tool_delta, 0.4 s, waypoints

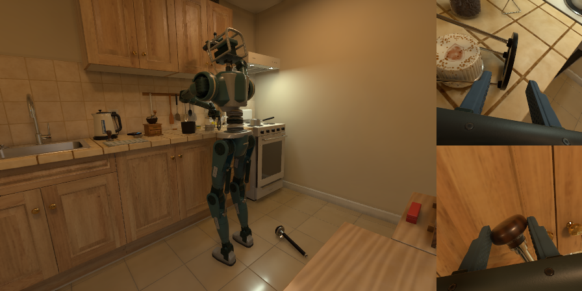R -98 -550 1995, -57 8 82, 82 1 57, 49. L -16 124 1898, 24 58 78, 96 0 -29, 49. Base. Camera 1152, -1 20 98, 100 3 0

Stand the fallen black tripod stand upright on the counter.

R501500499500500500490 L497501562500499500482
